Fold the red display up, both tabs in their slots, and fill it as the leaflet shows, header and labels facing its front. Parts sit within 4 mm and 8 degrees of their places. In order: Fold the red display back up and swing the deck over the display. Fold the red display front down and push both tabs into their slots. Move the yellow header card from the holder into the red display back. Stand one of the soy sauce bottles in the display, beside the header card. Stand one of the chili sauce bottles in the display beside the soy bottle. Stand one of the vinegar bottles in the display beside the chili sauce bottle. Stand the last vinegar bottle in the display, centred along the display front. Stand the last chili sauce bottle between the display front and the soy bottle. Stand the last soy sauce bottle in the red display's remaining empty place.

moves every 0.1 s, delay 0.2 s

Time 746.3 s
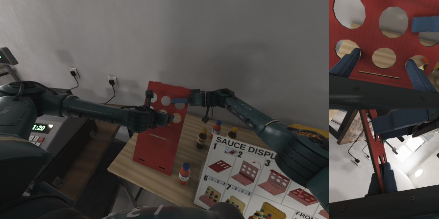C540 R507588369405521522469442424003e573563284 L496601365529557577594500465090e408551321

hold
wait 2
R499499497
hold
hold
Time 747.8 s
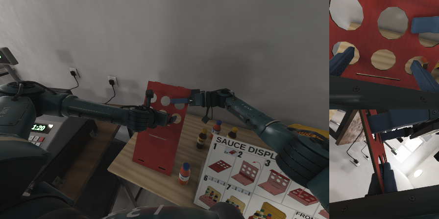C540 R507588369404521521471442424003e573563284 L496602365530558576593500463110e408551321

L492468481497504507500
L492455483494507513500
R499498496504500498500 L493449487492510517500
R496494489511500496500 L494451488491512517500
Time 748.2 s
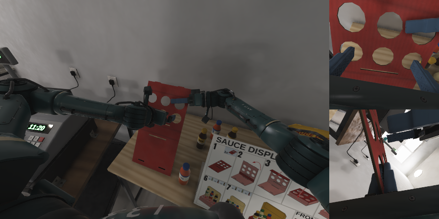C540 R507588369405521521470442424003e573563284 L494594360529561574592503461110e405548319

R494491482517500493500 L494454488490512517500
R491490475522500491500e540497484 L493453486487515520500e508467501
R489490471526500490500 L493453484485519522500
R487492468528499489500 L493459483483522522500
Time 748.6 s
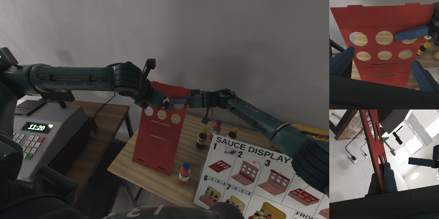C540 R505586365406523525467455417003e583563281 L492574354524576560582517445110e404535319

R487495467528499489500 L493470483481524521500
R487499469528499489500 L494482485480525518500
R488503470528499489500 L494494485480526516500
R488507472527499489500 L494506485479526514500
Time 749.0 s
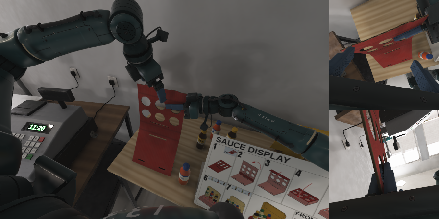C540 R501582353410526535463495407003e597562274 L489557347513594532554521418110e410524321

R489510473527499489500 L494517486478526512500
R489514475527499488500 L494529486477526509500
R490516476526499488500 L494539486476527507500e511518509
R491518478526499488500e493471511 L494548487476526504500e509523508
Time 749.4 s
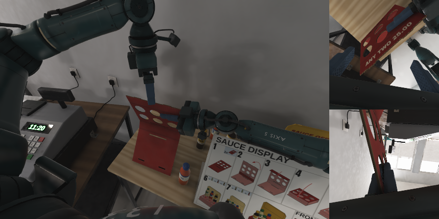C540 R496583341414523545465537414003e603559270 L487558340500600499515499401110e417524324

R492520480526500489500e489482511 L495552488477523502500e511527508
R494522483525500489500e487492511 L495549490480519501500e509527507
R495520487522500490500e488500509 L496539492485514500500e508521506
R497512492513500494500e492502505 L498523495492508500500
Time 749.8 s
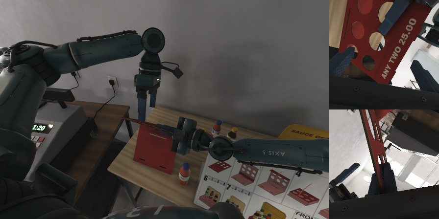C540 R493589332416518552473569433003e601549274 L485574335489595470483469407110e422533328

R499504497505500498500
hold
L500499501500500500500
L500500501
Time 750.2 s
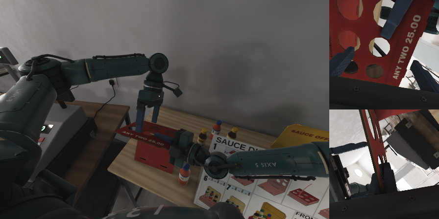C540 R491596327418513556482587454003e598550276 L483588332482588455468452418110e424539329

hold
hold
hold
R500501501
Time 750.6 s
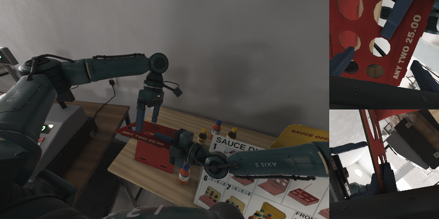C540 R491596327418513556482587453003e598550276 L483588332482588455468452418110e424539329

hold
R500501501
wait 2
L502511495500499500500
L503523491499497500500
L502525489
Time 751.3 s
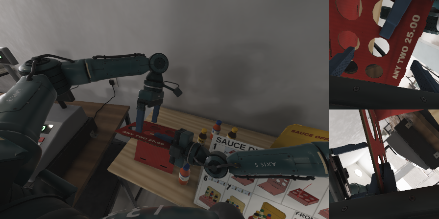C540 R491596327418513556482587453003e598550276 L483588332482588455468452418110e424539329

L499521490
L497519490
L497519491500500499484
L498515495
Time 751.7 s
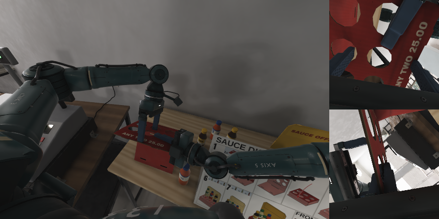C540 R491597327418512556482587454003e598550276 L484596328483587454470451418110e423543329

L500511500502500500471
L501509503
L502507504501500500490
L501506502500500500490
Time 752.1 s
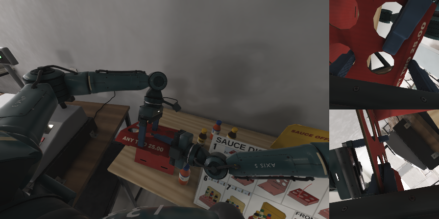C540 R491597327418514555484587454003e598550276 L483601327484587453470450418099e423545329

L500504501501500500490
L500503501501500500490
L499502500500500500490
L499502499500499500490
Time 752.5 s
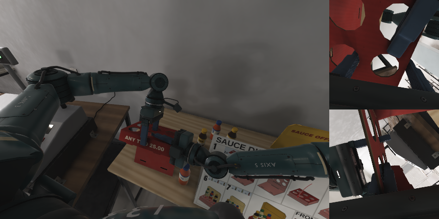C540 R491597327418514555483587453003e598550276 L484602328484587454470451418081e424546329

L499502499501499500490
L500502499501499500490
hold
hold
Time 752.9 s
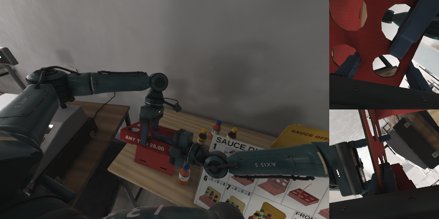C540 R491597327417514555483587453003e598550276 L484602329484587454470451418078e423546329

R501498502500502501527
hold
hold
hold
